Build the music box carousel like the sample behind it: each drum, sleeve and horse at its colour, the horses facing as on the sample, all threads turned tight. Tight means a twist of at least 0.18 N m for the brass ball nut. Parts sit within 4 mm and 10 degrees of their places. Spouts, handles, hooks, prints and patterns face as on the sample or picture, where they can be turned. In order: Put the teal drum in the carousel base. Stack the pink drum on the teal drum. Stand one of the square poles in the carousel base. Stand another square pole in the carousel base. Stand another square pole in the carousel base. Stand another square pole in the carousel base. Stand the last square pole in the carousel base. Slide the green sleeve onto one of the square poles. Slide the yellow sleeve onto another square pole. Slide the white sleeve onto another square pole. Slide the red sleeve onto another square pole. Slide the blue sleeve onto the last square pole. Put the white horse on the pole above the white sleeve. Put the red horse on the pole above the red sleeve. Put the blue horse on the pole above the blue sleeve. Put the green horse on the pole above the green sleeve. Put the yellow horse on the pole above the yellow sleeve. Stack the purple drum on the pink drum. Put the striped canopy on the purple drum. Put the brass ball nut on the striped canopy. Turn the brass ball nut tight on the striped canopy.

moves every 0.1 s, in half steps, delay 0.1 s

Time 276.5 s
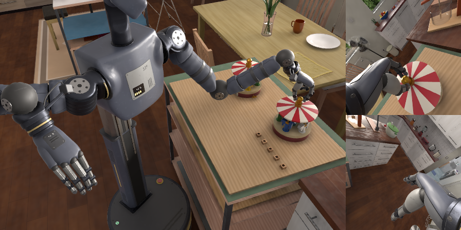C542 R432643359500600500577500436096t515488623i521606624m504606625r487607622l472604602e342618403 L632707501500600500401500513022t515473625i524436626m507435626r490460566l479461559e543701515

L502500500498568500500t499491498i500504499m500505499r500500497
L501500502498572500500r500500497l501499497
L503500503500574500500t496491498
L503500503500574500500r500500497l500500498
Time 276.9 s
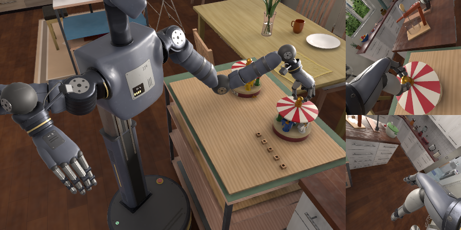C542 R432643359500600500577500436096t515488623i521606624m504606625r487607622l472604602e342618403 L632707501500600501422500563021t518472624i524437625m506436625r490459561l479461555e548696524

L502500500498574500500t495491498m500503499r500499497l500500498
L502500500498568500500e537456509
L502500500500544500500
Li499504499r500499498l500499499
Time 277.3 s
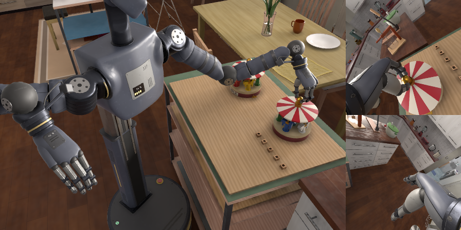C542 R432643359500600500577500436096t515488623i521606624m504606625r487607622l472604602e342618403 L632707501500600500459500591021t516472625i524436625m506436625r490459558l479460553e554689527

Lt498494498i499503499m500501499
Lt499493498m500501500r500499500l500499500
L500500498500498500500t499494499
L500500498500488500500t500498500i500501500m500501500
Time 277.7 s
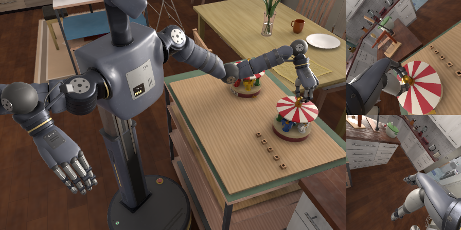C542 R432643359500600500577500436096t515488623i521606624m504606625r487607622l472604602e342618403 L632707501500600500465500594022t514472624i524435625m506436625r490458557l478459552e555688527

L500500498500474500500t500501500i500499500m500499500r500501500
L499500498500450500500t501502500i500498500m500498500
L498500500500426500500t501502500i500497500m500497500l500501500
L498500500500416500500i500498500
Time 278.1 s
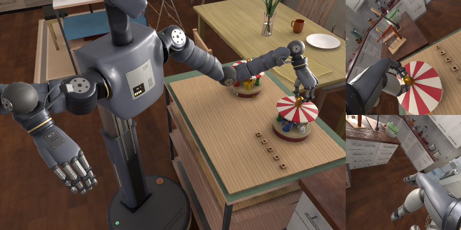C542 R432643359500600500577500436096t515488623i521606624m504606625r487607622l472604602e342618403 L632707501500600500440500580026t514475625i524434625m506435625r490459558l478459552e549695525

L500498498500414500500
L500498498500414500500m500499500r500500502l501501502e473528452
L500500498500418500500t501500500m500499500r500502503l501502503
L500500498500432500500t501499500r500502503l501500505
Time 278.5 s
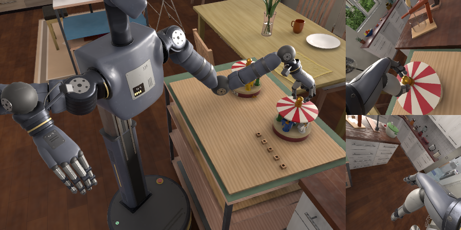C542 R432643359500600500577500436096t515488623i521606624m504606625r487607622l472604602e342618403 L632707501500600500406500535028t514476625i524433625m506433625r490459558l478460553e544700519

L500500500502452500500i500499500r500502503
L500500500502476500500r500500502l500500503
Lr500500502l500500502
Lr500500502
